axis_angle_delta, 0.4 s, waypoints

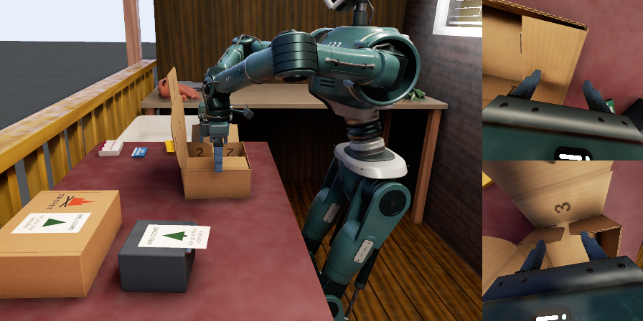R 444 -128 96, 7 2 -100, -100 6 -7, 68. L 448 127 106, 0 -1 -100, 4 100 -1, 81. Base. Camera 523 1174 476, -12 -94 -33, -99 13 1

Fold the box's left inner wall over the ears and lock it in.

right position: -0.4 -0.2 -1.6; rotation: -0.12 0.99 0.07 3.0; gripper: 6.0
left position: 0.1 -1.1 -5.7; rotation: 0.02 0.98 0.20 0.4; gripper: 4.8
base: 0.0 0.0 0.0
